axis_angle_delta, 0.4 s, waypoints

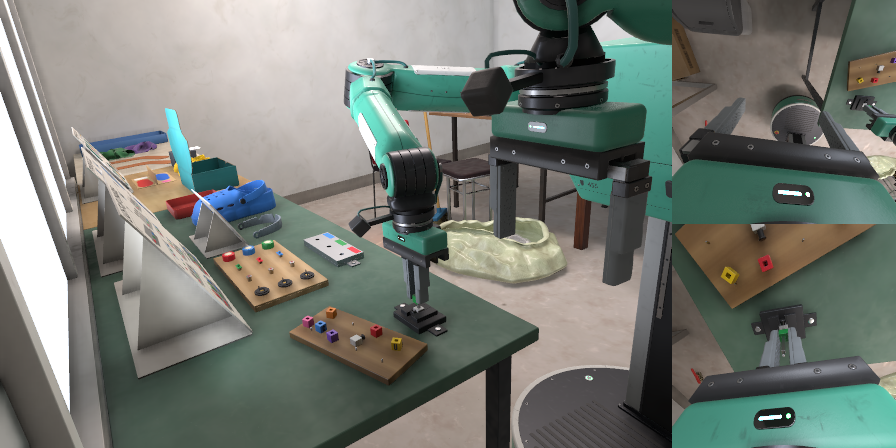R 558 -57 52, 0 1 -100, 10 -99 -1, 13. L 609 258 264, 0 0 -100, 0 -100 0, 110. Camera 921 532 443, -34 -87 -35, -91 40 -11

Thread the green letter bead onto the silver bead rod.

right position: 0.0 0.0 -1.0; gripper: 0.0
left position: 0.0 0.0 0.0; rotation: 0.46 -0.89 -0.06 0.1
